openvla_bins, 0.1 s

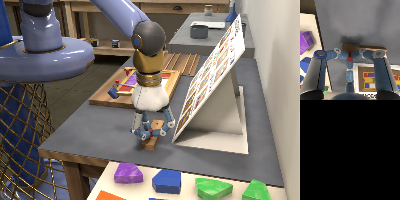R 1 90 730, 2 89 45, 64 -36 68, 9, tips 0 -12 131, 11 6 132, -11 6 132. Base. Camera 435, -2 -89 -45

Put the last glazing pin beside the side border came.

128 126 127 128 128 128 0 128 128 128 128 128 128 128 128 128 128 128 128
